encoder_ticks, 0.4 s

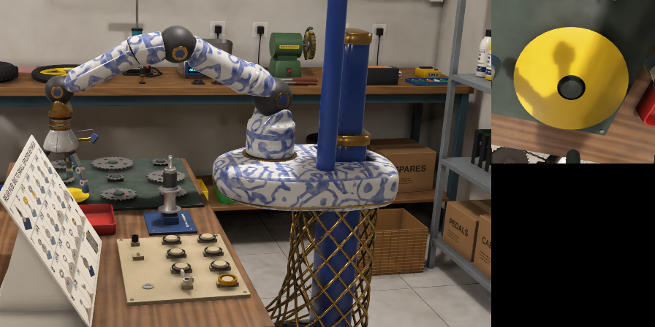R joints -20 57 -28 68 27 62 -86, 645 57 50, 0 1 -100, 24 97 1, 142, tips 0 -82 147, 71 41 147, -71 41 147. Torso joints 518. Base. Camera 602 2030 689, -22 -93 -28, -98 21 4
1819,2692,1733,2820,2352,2748,1074,142,0,-82,147,71,41,147,-71,41,147,518,0,0,2048

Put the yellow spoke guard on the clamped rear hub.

1824,2721,1743,2823,2354,2716,1072,142,0,-82,147,71,41,147,-71,41,147,518,0,0,2048
